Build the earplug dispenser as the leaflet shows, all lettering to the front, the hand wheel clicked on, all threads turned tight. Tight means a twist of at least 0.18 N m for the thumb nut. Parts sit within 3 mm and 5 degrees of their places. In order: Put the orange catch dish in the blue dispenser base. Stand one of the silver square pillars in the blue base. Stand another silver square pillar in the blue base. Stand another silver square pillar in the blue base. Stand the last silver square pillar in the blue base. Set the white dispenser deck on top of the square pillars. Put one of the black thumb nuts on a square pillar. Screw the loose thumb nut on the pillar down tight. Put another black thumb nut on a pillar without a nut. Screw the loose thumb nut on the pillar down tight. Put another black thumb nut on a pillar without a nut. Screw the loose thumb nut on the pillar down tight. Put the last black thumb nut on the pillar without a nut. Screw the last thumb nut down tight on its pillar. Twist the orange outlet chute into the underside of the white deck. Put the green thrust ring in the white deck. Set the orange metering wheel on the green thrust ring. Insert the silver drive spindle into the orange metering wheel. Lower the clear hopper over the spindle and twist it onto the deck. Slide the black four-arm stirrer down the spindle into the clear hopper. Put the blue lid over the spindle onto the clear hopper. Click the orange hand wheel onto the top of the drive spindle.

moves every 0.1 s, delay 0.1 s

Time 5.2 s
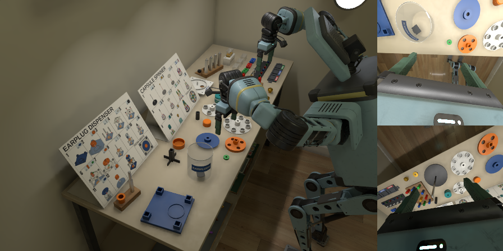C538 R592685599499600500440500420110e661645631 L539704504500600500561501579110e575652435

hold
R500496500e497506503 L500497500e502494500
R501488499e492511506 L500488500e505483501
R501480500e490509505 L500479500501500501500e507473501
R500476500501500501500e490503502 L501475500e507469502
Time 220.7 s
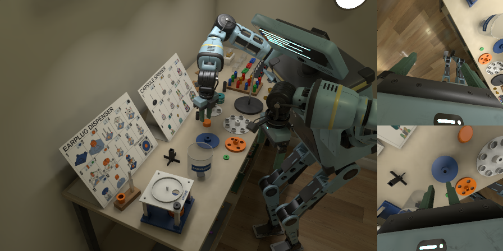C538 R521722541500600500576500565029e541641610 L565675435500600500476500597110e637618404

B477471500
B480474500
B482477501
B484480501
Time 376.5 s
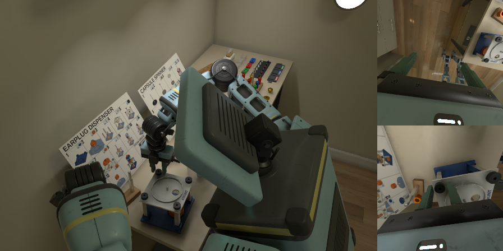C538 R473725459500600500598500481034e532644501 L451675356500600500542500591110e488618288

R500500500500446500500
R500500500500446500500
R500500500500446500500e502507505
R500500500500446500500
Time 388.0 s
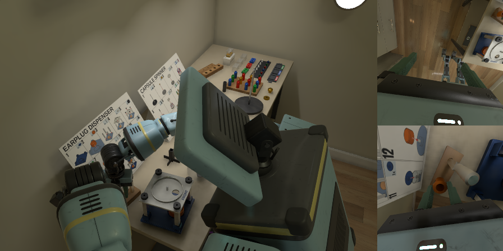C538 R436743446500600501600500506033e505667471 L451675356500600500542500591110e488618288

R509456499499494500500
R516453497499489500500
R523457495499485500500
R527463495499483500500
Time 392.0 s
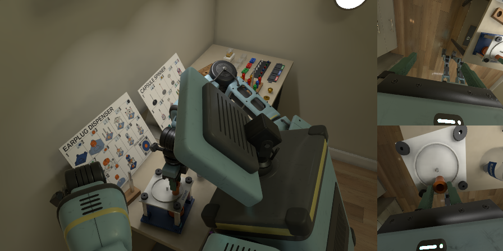C538 R490718437500600502531498595033e529645499 L451675356500600500542500591110e488618288

R500505500
R500505500e499499499
R500506500e499498498
R500506500e499501500
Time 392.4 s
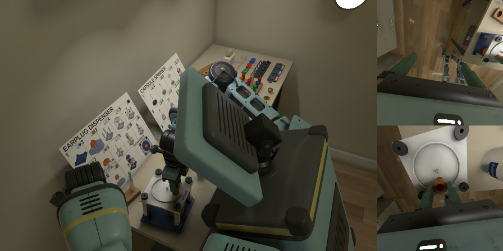C538 R490720437500600502531498595033e529644498 L451675356500600500542500591110e488618288

R500506500
R500505500
R500506500
R500506500
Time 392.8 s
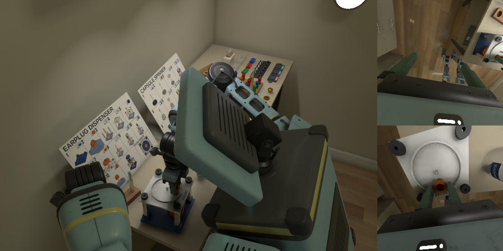C538 R490723437500600503531498595033e528646498 L451675356500600500542500591110e488618288

R500506500
R500506500
R500506500
R500505500
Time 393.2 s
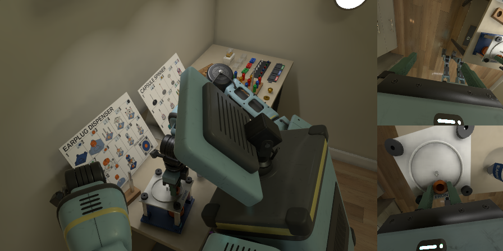C538 R490725437500600502531498595033e527647498 L451675356500600500542500591110e488618288

R500505500
R500506500
R500506500
R500504500
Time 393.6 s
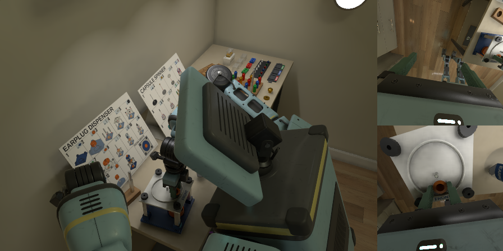C538 R490728437500600503531498595033e527648498 L451675356500600500542500591110e488618288

R500500500
hold
hold
hold
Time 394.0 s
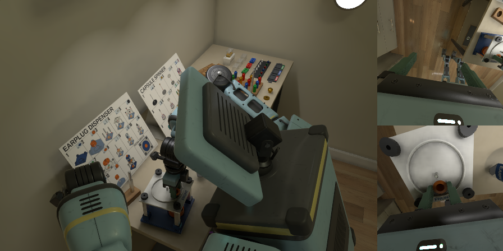C538 R490728437500600502531498595033e527648499 L451675356500600500542500591110e488618288

hold
hold
R500500500500500500513
hold
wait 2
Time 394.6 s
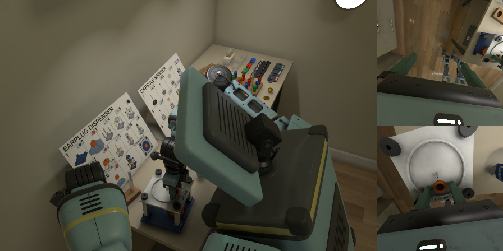C538 R490727437500600502531498595046e527648498 L451675356500600500542500591110e488618288

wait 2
R500489500
R501479502500500500504
R507477510498499500500
R514481519497498500500
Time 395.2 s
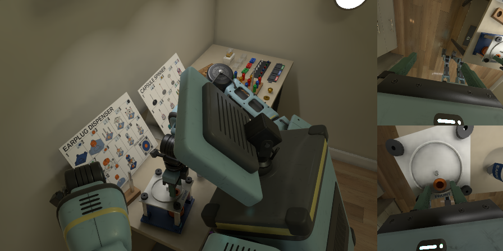C538 R490723437500600502531498595050e528646499 L451675356500600500542500591110e488618288

R522489531498497500500
R529497540500496500500
R532501544500495499500e548507531
R532501544500495499500e552507528
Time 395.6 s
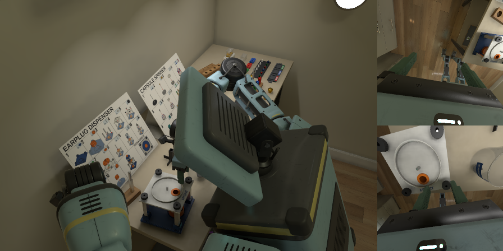C538 R499718449499600500527500596050e543647511 L451675356500600500542500591110e488618288

R532502543500495500500
R532504544500496500500
R532505544500496499500
R532504544501495499500
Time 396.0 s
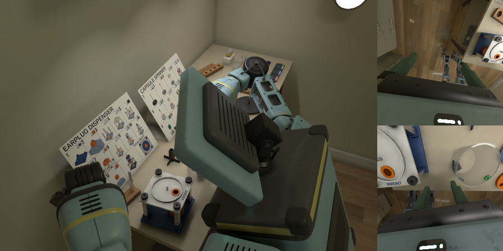C538 R514719471500600499519501598050e573655525 L451675356500600500542500591110e488618287

R532504544501495500500
R532505544500496500500
R532506544500496499500
R531508543501495499500
